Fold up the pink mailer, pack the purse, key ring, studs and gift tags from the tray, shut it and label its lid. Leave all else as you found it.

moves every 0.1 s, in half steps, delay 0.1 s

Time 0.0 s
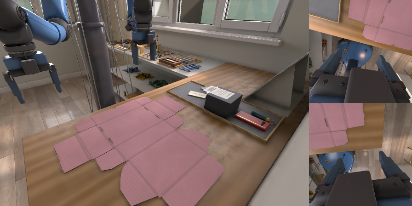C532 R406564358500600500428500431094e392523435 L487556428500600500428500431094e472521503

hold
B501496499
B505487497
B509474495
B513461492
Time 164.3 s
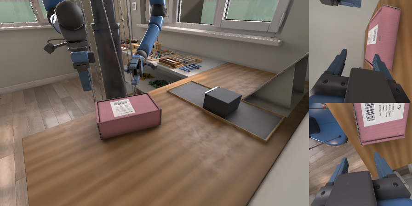C532 R435566382500600500536500407070e390512448 L475567410493511401502599510070e505505519

hold
hold
hold
hold
hold
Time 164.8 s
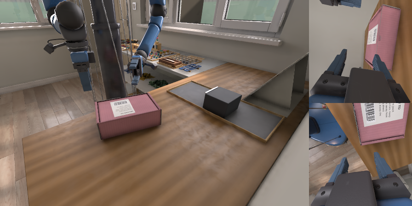C532 R435566382500600500536500407070e390512448 L475567410493511401502599510070e505505519

done
